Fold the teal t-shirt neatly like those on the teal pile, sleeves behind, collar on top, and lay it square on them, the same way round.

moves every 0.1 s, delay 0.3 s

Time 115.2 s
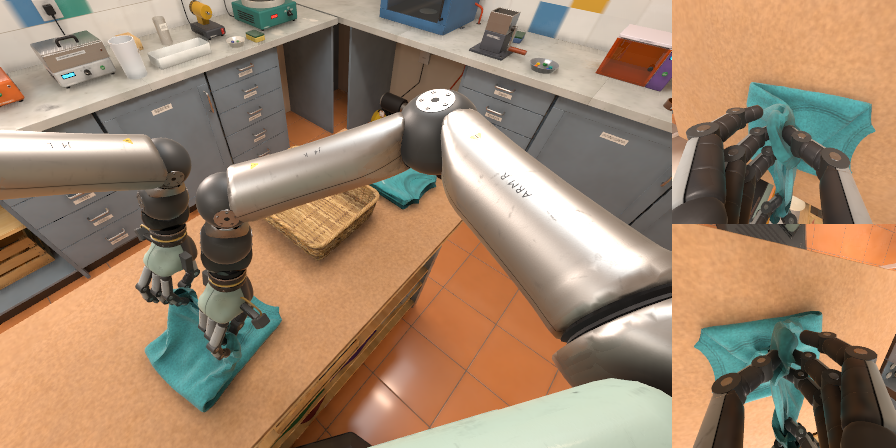C550 R448649310481595473446468422003t500489644i523526645m500510648r477501647e531555334 L416649333482595473554532577002t500506644i523468646m500487650r477501646e399539299

R509515511499501501500e506506501 L508516510499500502500
R509515510498501501500 L507515509499500502500
R507515507498500501500 L507515508499500501500
R506515506499500501500 L505514506499500501500
R504514504499500501500 L504514504
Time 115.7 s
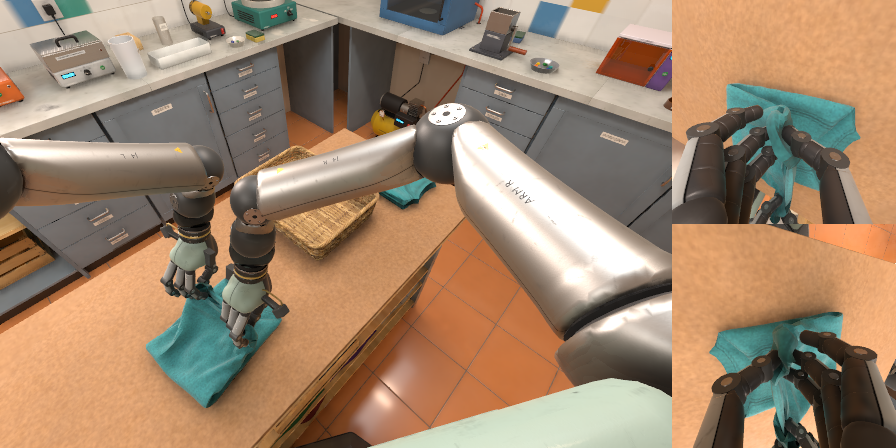C550 R453657318480593471447464423003t500489644i523526645m500510648r477501647e536559335 L421657340479593470553536576002t500506644i523468646m500487650r477501646e412548306

R504512503 L503512503500500501500
R503507501 L502507501
R501501500
L500499498
hold
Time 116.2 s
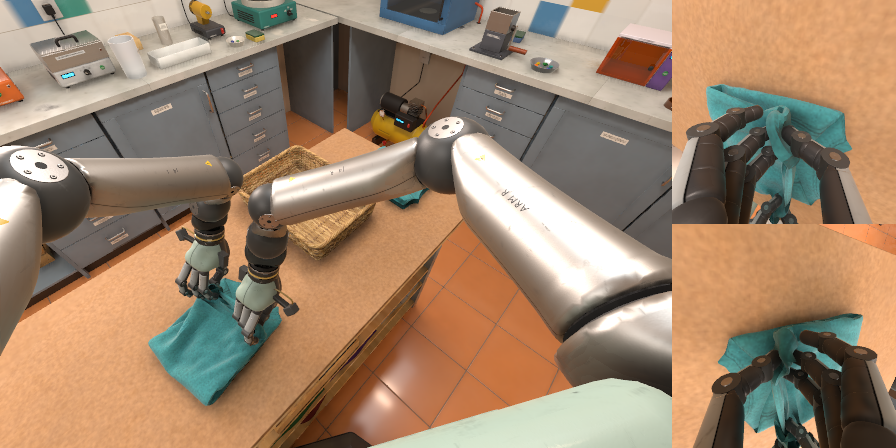C550 R455666321478592468447461424003t500489644i523526645m500510648r477501647e537564335 L423666344478592468553539576002t500506644i523468646m500487650r477501646e421556308

hold
hold
R501501500t500514494 L500501500
R502503500t500506497i500502501m500494497r500500499 L501502500t500494496m500511495r500498499
R502503500t500489500i500506501m500511499r500519501 L501502500t500514500i500498500m500493497r500481501
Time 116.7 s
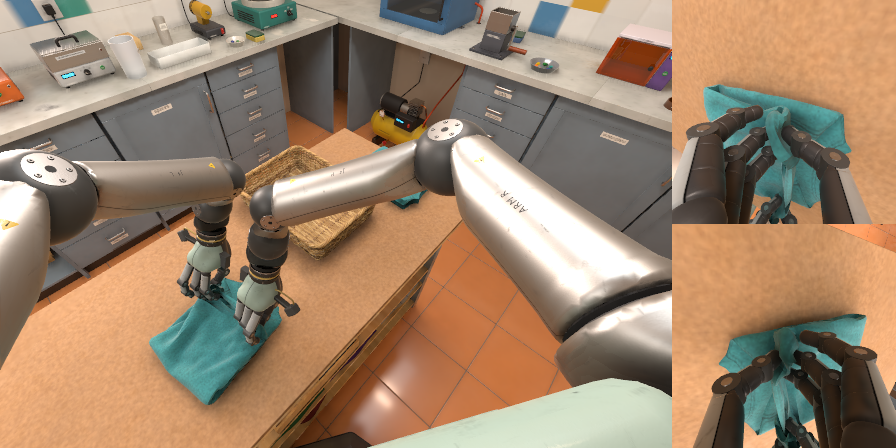C550 R455666321478592468447461424003t500489644i523526645m500510648r477501647e537564335 L423666344478592468553539576002t500506644i523468646m500487650r477501646e422557308

R502502500t500475501i500509501m500518498r500527500 L501502500t500529500i500496500m500484497r500468501
R501502500501500500500t500473501i500508501m500525499r500531499 L501502499501500499500t500532501m500480498
R501502500 L502501499t500524500m500481499r500477499
R501501500502500499500t500490500 L501500500502500499500t500512500m500489500r500488500
R501500501502500498500m500504500r500504500 L502501500502500499500t500504500m500495500r500494500
